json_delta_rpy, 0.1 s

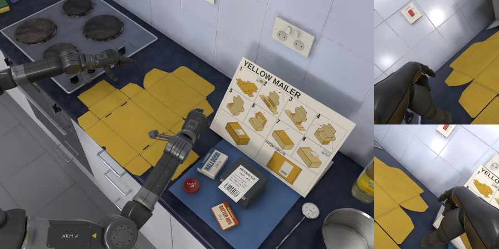R 720 -277 67, 51 17 -84, 80 26 54, 61, tips 15 -5 125, 15 98 126, 6 44 74, -10 40 66, -21 39 59. L 733 125 66, 49 -20 -85, -79 32 -53, 61, tips 15 5 124, 15 -98 125, 6 -44 74, -10 -40 66, -21 -39 59. Base. Camera 99 -774 1108, 46 40 -80, 67 -75 1

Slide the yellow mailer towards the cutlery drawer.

{"right": {"position": {"x": -1.7, "y": -0.1, "z": -7.8}}, "left": {"position": {"x": -1.4, "y": 0.3, "z": -7.8}}}
